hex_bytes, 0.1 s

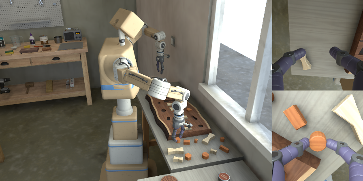R 219 950 1229, 0 100 0, -70 0 -72, 24, tips 0 -20 145, 0 20 146. L 175 830 2004, 0 100 0, 34 0 -94, 40, tips 0 29 146, 0 -28 147. Base. Camera 996, -2 45 89, 100 4 0

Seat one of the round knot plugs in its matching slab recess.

81776675E8038027C8EE88008008008008008007FC8037FD800800800AE4800800800800800800800800800
